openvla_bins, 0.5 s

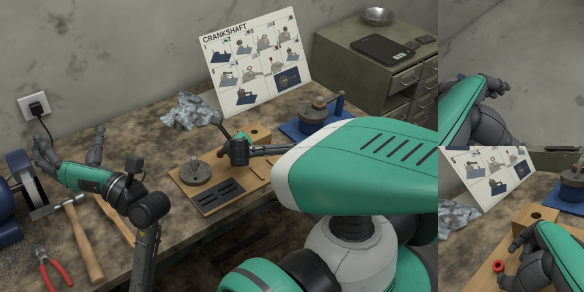R 21 8 1320, -47 30 83, 65 -52 55, 22, tips 15 21 124, 15 72 125, 6 43 75, -10 40 66, -21 39 60. L -287 -19 816, -36 -72 59, 92 -19 33, 96, tips 15 12 123, 21 -106 124, 4 -106 125, -13 -107 122, -28 -104 102. Base. Camera 938, -3 -75 -66

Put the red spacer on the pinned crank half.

118 139 149 127 129 127 58 128 128 128 128 128 128 128 128 128 128 128 128 128 128 128 128 128 128 128 128 128 255 128 128 128 128 128 128 128 128 128 128 128 128 128 128 128 128 128 128
